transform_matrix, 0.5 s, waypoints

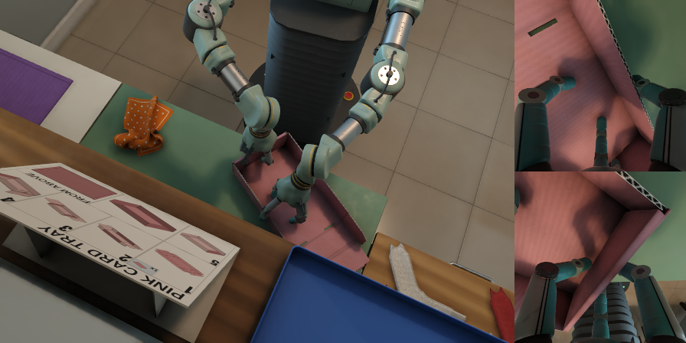R 580 -64 24, -1 0 -100, -65 -76 1, 17, tips 0 -23 144, 11 7 144, -11 7 144. L 736 38 27, 31 -25 -92, 70 -59 40, 87, tips 0 56 147, 43 -23 146, -44 -22 146. Base. Camera 1122 55 1191, -38 -8 -92, -28 96 3
right matrix: 0.762 -0.648 -0.007 0.580 -0.648 -0.762 -0.004 -0.064 -0.003 0.008 -1.000 0.024; gripper: 0.017; thumb: 0.000 -0.023 0.144; index: 0.011 0.007 0.144; middle: -0.011 0.007 0.144
left matrix: 0.643 0.702 0.305 0.736 0.766 -0.591 -0.255 0.038 0.001 0.398 -0.917 0.027; gripper: 0.087; thumb: 0.000 0.056 0.147; index: 0.043 -0.023 0.146; middle: -0.044 -0.022 0.146
base: 0.000 0.000 0.000

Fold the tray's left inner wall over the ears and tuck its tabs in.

right matrix: 0.762 -0.648 -0.009 0.582 -0.648 -0.762 -0.004 -0.064 -0.004 0.009 -1.000 0.055; gripper: 0.070; thumb: 0.000 -0.043 0.146; index: 0.038 0.021 0.146; middle: -0.037 0.022 0.147
left matrix: 0.642 0.701 0.312 0.737 0.767 -0.589 -0.255 0.037 0.005 0.403 -0.915 0.016; thumb: 0.000 0.054 0.147; index: 0.043 -0.025 0.146; middle: -0.044 -0.025 0.147
